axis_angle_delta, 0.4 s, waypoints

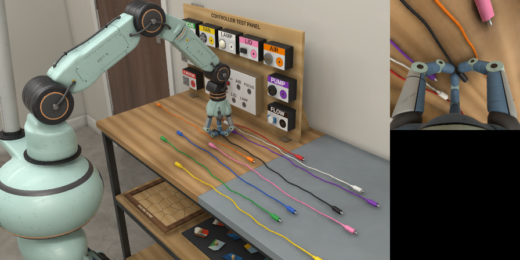R 570 -47 -1, 0 0 -100, -37 93 0, 11, tips 0 -10 132, 13 8 132, -14 8 132. Base. Camera -431 -1259 828, 53 72 -45, 79 -62 -7

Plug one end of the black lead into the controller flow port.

position: -0.1 0.0 -0.2; rotation: 0.00 1.00 -0.01 0.1; gripper: 0.9; thumb: 0.0 0.6 0.0; index: 0.1 0.0 0.1; middle: -0.1 0.0 0.1
base: 0.0 0.0 0.0
